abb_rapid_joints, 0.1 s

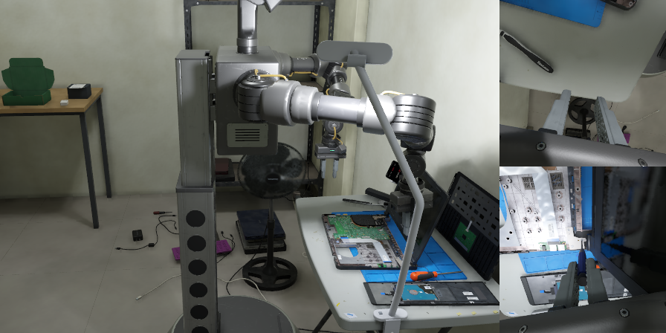R joints 91 29 -116 99 -67 -8 60, 521 -252 126, 6 -8 -99, 99 16 5, 11. L joints 89 30 -119 127 -66 -18 96, 372 216 115, 0 0 -100, -100 -5 0, 33. Torso joints 734. Base. Camera 0 -1473 803, 4 93 -36, 100 -4 1
T_ROB_R: MoveAbsJ [91.0,29.2,-116.1,99.1,-67.3,-8.0,60.2], vmax, fine, tool0;
T_ROB_R: g_MoveTo 11.1;
T_ROB_L: MoveAbsJ [88.8,29.9,-119.4,127.2,-66.0,-18.3,96.4], vmax, fine, tool0;
T_ROB_L: g_MoveTo 33.1;
Set_torso [733.5];
Set_base [0.0,0.0,0.0];

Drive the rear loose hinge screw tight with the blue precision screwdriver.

T_ROB_R: MoveAbsJ [89.7,29.6,-114.6,97.5,-68.1,-7.1,85.5], vmax, fine, tool0;
T_ROB_R: g_MoveTo 0.3;
T_ROB_L: MoveAbsJ [88.7,29.8,-119.4,126.9,-65.9,-18.3,96.2], vmax, fine, tool0;
Set_torso [734.6];
